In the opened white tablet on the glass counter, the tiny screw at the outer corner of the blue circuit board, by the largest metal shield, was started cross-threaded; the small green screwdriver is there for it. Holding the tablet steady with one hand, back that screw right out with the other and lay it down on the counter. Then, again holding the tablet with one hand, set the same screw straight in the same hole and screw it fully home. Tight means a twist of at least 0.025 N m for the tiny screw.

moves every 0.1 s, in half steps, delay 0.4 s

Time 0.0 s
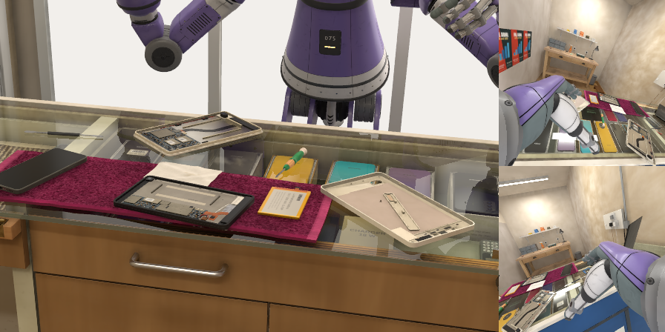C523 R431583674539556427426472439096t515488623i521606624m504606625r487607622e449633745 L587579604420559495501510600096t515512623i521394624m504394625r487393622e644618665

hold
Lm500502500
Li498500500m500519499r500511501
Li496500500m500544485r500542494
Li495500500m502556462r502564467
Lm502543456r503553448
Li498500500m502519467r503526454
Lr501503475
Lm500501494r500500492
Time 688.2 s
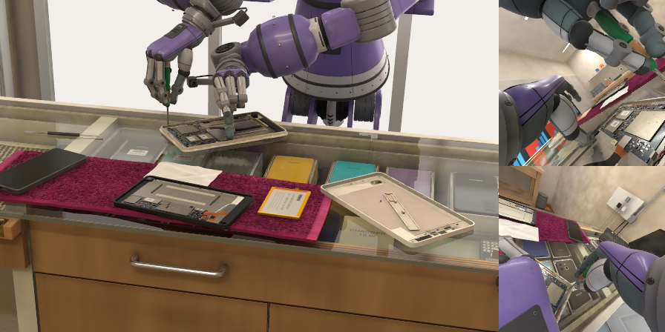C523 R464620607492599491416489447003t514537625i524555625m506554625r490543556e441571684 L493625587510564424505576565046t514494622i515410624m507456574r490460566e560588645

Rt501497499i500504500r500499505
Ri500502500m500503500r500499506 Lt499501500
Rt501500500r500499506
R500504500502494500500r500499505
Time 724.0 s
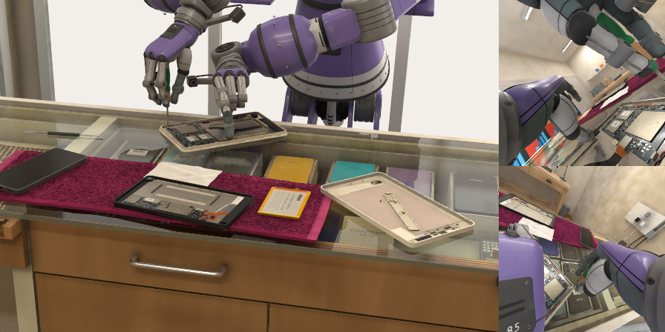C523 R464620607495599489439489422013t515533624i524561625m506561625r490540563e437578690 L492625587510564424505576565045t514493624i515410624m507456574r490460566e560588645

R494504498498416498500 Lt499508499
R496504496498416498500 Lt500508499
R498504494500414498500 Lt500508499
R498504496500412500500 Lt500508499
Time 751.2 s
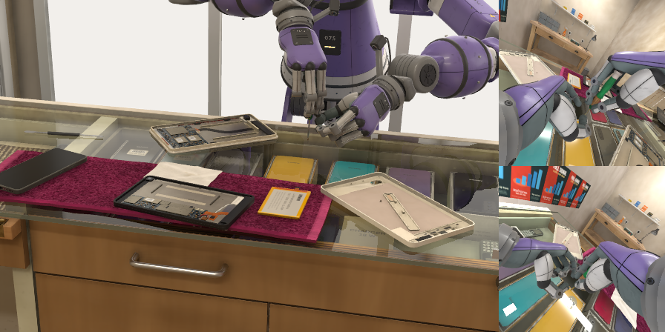C523 R529614577505599489515488402002t515538625i523553625m506556626r490542559e471575661 L529623576411545503503500600011t518472606i518434608m506457574r490460566e631605648

hold
Lt500497500i500503500
Lt500495500i500505500
Li500505500
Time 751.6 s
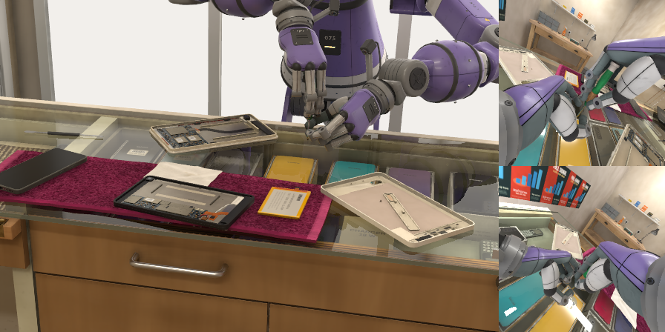C523 R529614577505599489515488402002t515538625i523553625m506556626r490542559e471575661 L526625576411545502503500600011t518472606i518434608m506457574r490460566e628607647

Li501505500
Li501505500
Lt500499500i501505500
Lt500498500i500505500
Lt500497500i500505500
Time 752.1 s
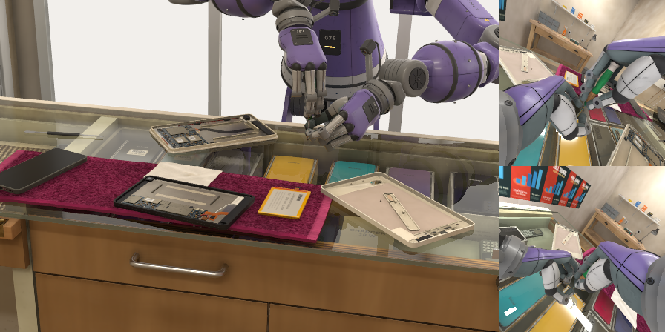C523 R529614577505599489515488402002t515538625i523553625m506556626r490542559e471575661 L526625576411545502503500600005t518468606i518438608m506457574r490460566e628607647

Lt499497500i500505500
Lt500497500
Lt500497500i500500499
Lt500497500i500500499
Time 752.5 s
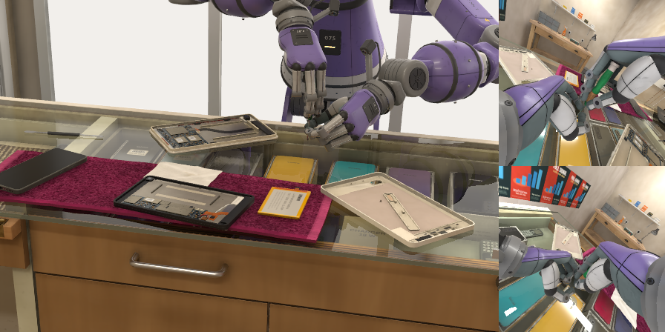C523 R529614577505599489515489402002t515538625i523553625m506556626r490542559e471575661 L526625576411545502503500600001t518466606i519444608m506457574r490460566e628607647

Lt500496500
Lt500499499i500503499
Lt501497497i501506497m500500498r500500498
Lt501494495i502509495m500500497r500500497
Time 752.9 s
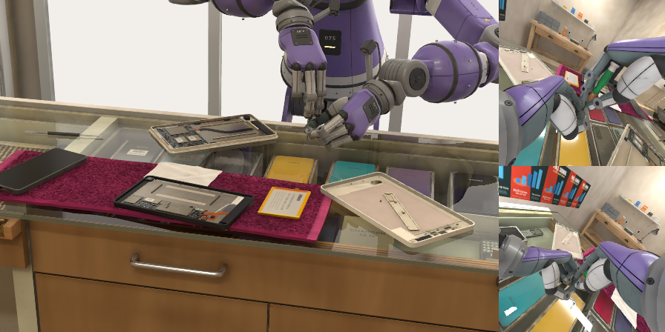C523 R529614577505599489515489402003t515537625i523553625m506556626r490542559e471575661 L526625576411545502503500600000t518462607i519446608m506457574r490460566e628607647

Lm500500497
Rt498507497m501495497 Lm500500497r500500497
Rt499505498m501496498 Lm500500497r500500497
Rr500500501 Lm500500497
R500496500e500490500 Lm500500497r500500497
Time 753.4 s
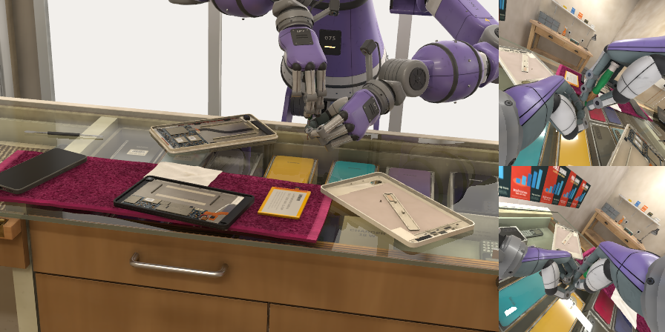C523 R529614577505599489515489402003t515537625i523553625m506556626r490542559e471575661 L526625576411545502503500600000t518460606i519448608m506457572r490460565e628607647

R500488500r500500502 Lm500500497
R502480500t499505498
R502476500m499496498r500499502 Lt501494498m500500497r500499497
R502472498t499504499
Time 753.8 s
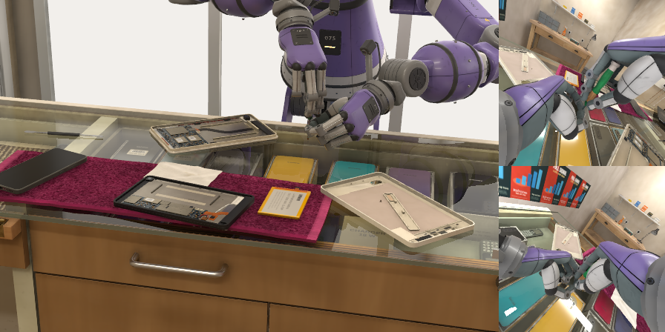C523 R529614577505599489515488402003t515537625i523553625m507556626r490542559e471575661 L526625576411545502503500600000t518460605i521448608m506457569r490460561e628607647

R502470498
R502470500m500496498r500500501 Lt500494497i500507496m500499498r500499499
R502474500
R500478500
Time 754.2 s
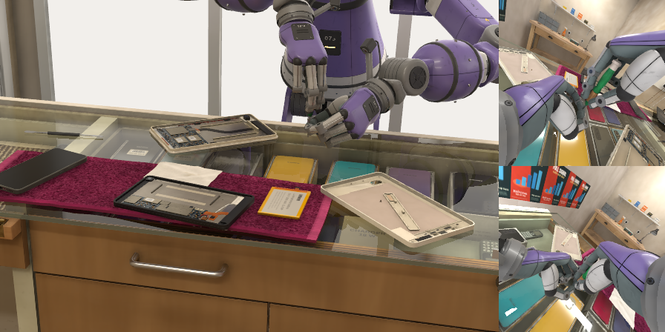C523 R529611577505599489514489402004t515536625i523553625m507557626r490542561e471573661 L526624576411545502503500600000t518460605i521448607m506456566r490459559e628607647

R500484500
Rt500505499
hold
Rr500500501
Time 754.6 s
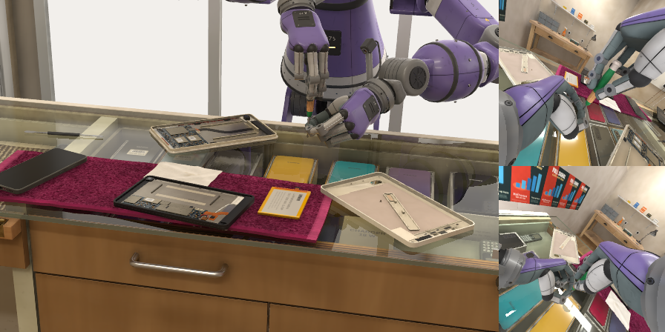C523 R529606577505599489515489402005t515535625i523553625m506557626r490541562e472570661 L526625576411545502503500600000t518460606i519448607m506456563r490458556e628607647

Rm500496498
hold
hold
Rt500509497i500498499m499494497
